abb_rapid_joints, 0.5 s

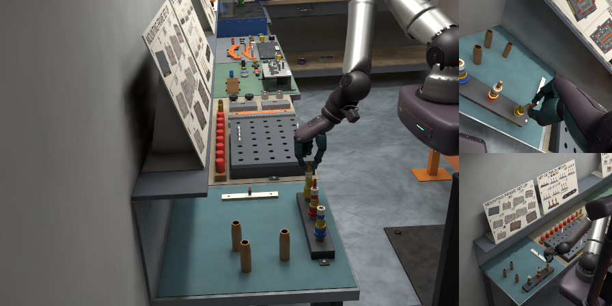R joints 67 61 51 141 25 -45 -68, 382 -51 138, 0 0 -100, 100 -7 0, 3, tips 17 34 124, 16 61 126, 6 45 70, -10 42 62, -21 41 56. Torso joints 877. Base. Camera 650 1075 753, -5 -89 -45, -100 8 -6
MoveAbsJ [67.3,61.2,50.8,141.5,25.3,-45.4,-68.1], vmax, fine, tool0;
g_MoveTo 3.3;
Set_thumb [16.7,34.4,124.3];
Set_index [15.9,60.7,125.6];
Set_middle [6.5,44.8,69.7];
Set_ring [-9.6,41.8,62.3];
Set_little [-21.4,40.7,55.8];
Set_torso [877.4];
Set_base [0.0,0.0,0.0];

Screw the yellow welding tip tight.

g_MoveTo 0.0;
Set_thumb [9.6,44.3,123.5];
Set_index [23.4,50.6,123.8];
Set_middle [6.4,44.7,68.8];
Set_ring [-9.6,41.8,62.4];
Set_little [-21.1,40.7,55.8];
Set_base [0.0,-0.1,0.0];
